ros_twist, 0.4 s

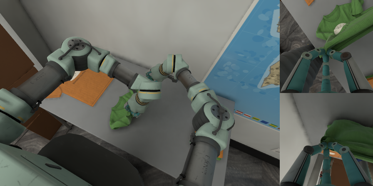R 659 18 239, 19 43 -88, -92 39 -1, 2, tips 0 -6 147, 6 7 148, -10 6 145. L 429 22 240, -2 30 -95, 99 -10 -5, 3, tips 0 9 147, 9 -5 146, -7 -6 147. Base. Camera 160 -128 888, 49 21 -85, 43 -90 3

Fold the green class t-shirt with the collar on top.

right_twist: {linear: {x: -0.001, y: 0.002, z: 0.000}, angular: {x: 0.00, y: 0.00, z: 0.00}}
right_gripper: {position: 0.028}
right_thumb: {thumb_x: 0.000, thumb_y: 0.000, thumb_z: 0.000}
right_index: {index_x: 0.000, index_y: 0.000, index_z: 0.000}
right_middle: {middle_x: 0.000, middle_y: 0.000, middle_z: 0.000}
left_twist: {linear: {x: -0.001, y: 0.002, z: 0.000}, angular: {x: 0.00, y: 0.00, z: 0.00}}
left_gripper: {position: 0.027}
left_thumb: {thumb_x: 0.000, thumb_y: 0.000, thumb_z: 0.000}
left_index: {index_x: 0.000, index_y: 0.000, index_z: 0.000}
left_middle: {middle_x: 0.000, middle_y: 0.000, middle_z: 0.000}
cmd_vel: {linear: {x: 0.000, y: 0.000}, angular: {z: 0.000}}
